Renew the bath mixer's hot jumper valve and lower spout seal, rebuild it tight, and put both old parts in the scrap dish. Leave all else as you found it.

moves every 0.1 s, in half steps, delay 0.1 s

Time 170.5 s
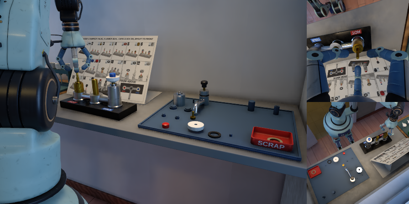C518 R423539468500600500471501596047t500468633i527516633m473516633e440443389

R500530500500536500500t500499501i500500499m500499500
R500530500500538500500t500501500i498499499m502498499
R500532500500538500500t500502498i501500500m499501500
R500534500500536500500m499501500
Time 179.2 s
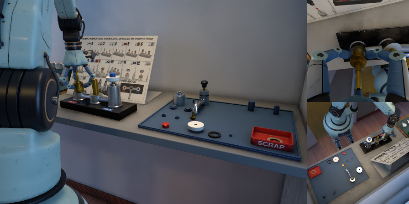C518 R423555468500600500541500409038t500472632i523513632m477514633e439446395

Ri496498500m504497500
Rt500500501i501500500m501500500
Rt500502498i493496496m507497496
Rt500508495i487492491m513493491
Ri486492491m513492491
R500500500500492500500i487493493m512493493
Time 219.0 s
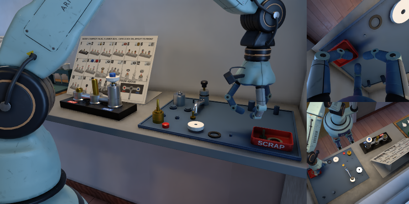C518 R562556393500600500505500600028t500478632i519511632m481511632e487452374

R427486569500510500500
R427488569501510503500
R429490570501510503500
R431494566502508501500
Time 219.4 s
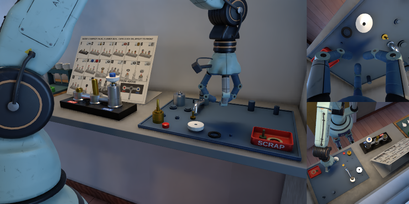C518 R546553408501600500512500599028t500478633i519511632m481511632e476447377

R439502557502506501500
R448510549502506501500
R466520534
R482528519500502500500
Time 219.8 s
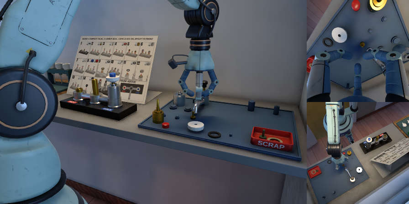C518 R531554422501600500518500598028t500478633i519511632m481511632e470445380

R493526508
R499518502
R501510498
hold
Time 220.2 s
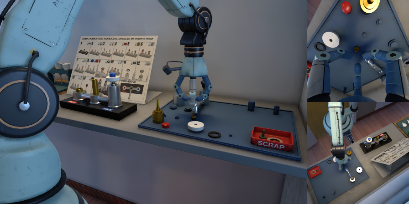C518 R530558424501600500518500598028t500478633i519511632m481511632e471446381

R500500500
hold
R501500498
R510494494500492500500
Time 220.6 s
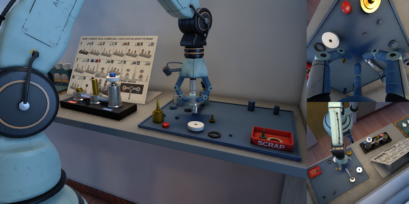C518 R530559424501600500518500598028t500478633i519511632m481511632e471446381

R517490491500480500500
R520488489499472502500
R523488488499468502500
R524488486500466500500
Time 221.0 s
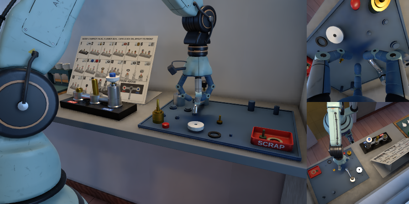C518 R533557422500600500505500600028t500478633i519511632m481511632e472446381

R522488485500466500500
R523490488501468498500
R523492488500468500500
R523496488500466500500
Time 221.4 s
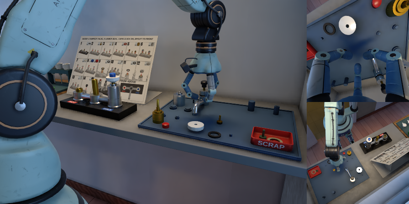C518 R538554419500600500480500598028t500478633i519511632m481511632e474447380

R524500486500466500500
R521512487500470500500
R514522492500476500500
R506522497501486498500
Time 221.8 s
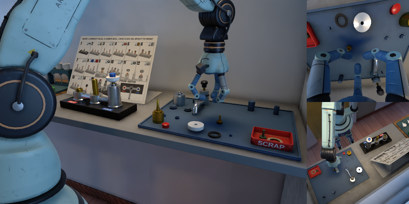C518 R544555416499600500454500589028t500478633i519511632m481511632e478449380

R503518499
R500510500
hold
hold
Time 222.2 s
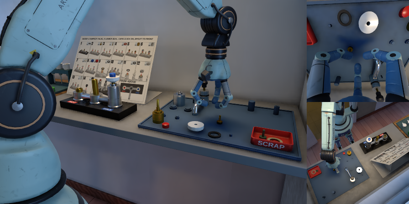C518 R544559416500600501450500587028t500478633i519511632m481511632e478449380

R506490497
R514482492
R520478489
R526480487
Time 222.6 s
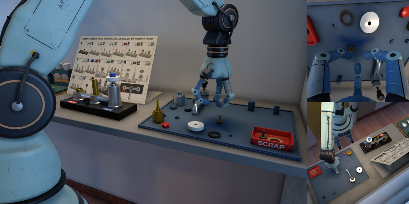C518 R546557415500600501451500587028t500478633i519511632m481511632e478449380

R522498490
R512518495
R503524499
R500518500
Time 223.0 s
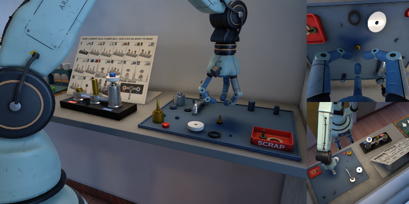C518 R550556413500600501451499587028t500478633i519511632m481511632e481450380

R500508500
R500502500
hold
hold
R500510500
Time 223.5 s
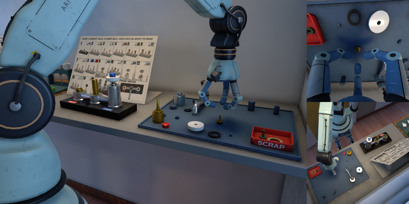C518 R550559413500600501451500587028t500478633i519511632m481511632e482451380

R499522502
R499530502
R500534500
R500530500
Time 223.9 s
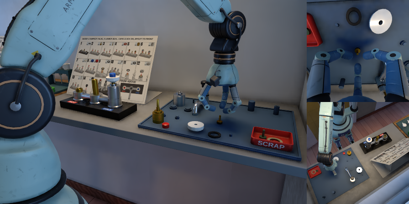C518 R550563413500600500451500587028t500478633i519511632m481511632e483452381

R500522500
R500514500
R500510500
hold
